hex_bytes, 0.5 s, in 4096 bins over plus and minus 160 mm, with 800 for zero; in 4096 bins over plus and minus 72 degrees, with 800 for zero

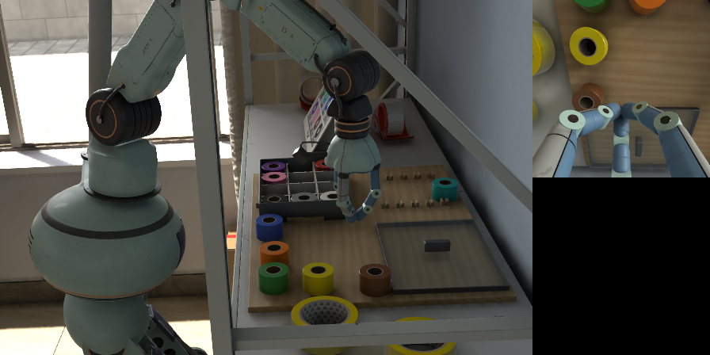R 125 605 1256, 1 100 0, 50 0 87, 2, tips 0 -9 147, 7 4 147, -7 4 147. Base. Camera 736, -2 39 92, 100 5 0

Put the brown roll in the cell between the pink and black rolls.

5E768898680080480093580066B80496B8D580168F8D6801800800800
